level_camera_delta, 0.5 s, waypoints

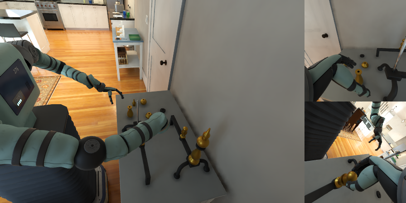R -17 617 452, 0 100 0, -66 0 75, 26, tips 12 18 105, 18 59 105, 4 56 106. L -198 601 716, 47 77 -44, -68 0 -73, 73, tips 13 3 105, 18 -82 106, 3 -82 106. Base. Camera 1552, 4 64 77, 100 -6 0

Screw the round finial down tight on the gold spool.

R500501500500551500482t502512497i500495499m500496497 L500500500500500500499t500500500i500500500m500500500
